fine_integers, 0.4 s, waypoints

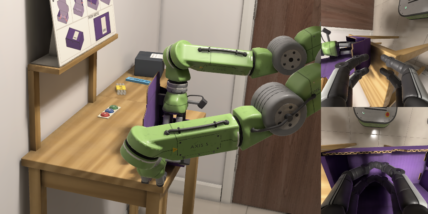R 493 -29 836, 0 6 -100, -7 100 6, 0, tips 18 -5 144, 18 4 145, -18 4 145, -18 -5 145. L 476 202 867, 6 -82 -57, -4 57 -82, 26, tips 18 21 147, 18 -21 147, -18 -21 146, -18 21 147. Base. Camera 188 1383 1498, 22 -90 -36, -96 -26 6
49292,-2947,83572,1131,-31374,-924,0,1833,-525,14435,1842,386,14503,-1842,444,14487,-1842,-486,14459,47568,20160,86654,-981,27568,-14375,2627,1844,2129,14662,1842,-2098,14671,-1842,-2078,14649,-1842,2105,14675,0,0,0

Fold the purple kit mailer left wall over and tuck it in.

48722,-3085,81860,1096,-31356,-918,43,1840,1777,13056,1842,-3226,11934,-1842,-3048,12119,-1842,2923,12150,48042,14742,88955,-1018,28294,-12978,3323,1844,2481,14659,1842,-2486,14668,-1842,-2741,14649,-1842,2483,14671,2,3,0
